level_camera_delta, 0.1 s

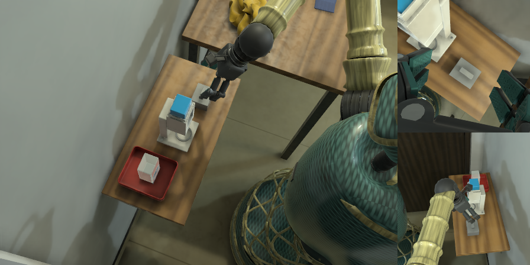R 85 1034 605, -45 89 0, 1 1 100, 100. Camera 1193, 5 92 39, 100 -5 0

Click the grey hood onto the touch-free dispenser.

R506535509501529499500
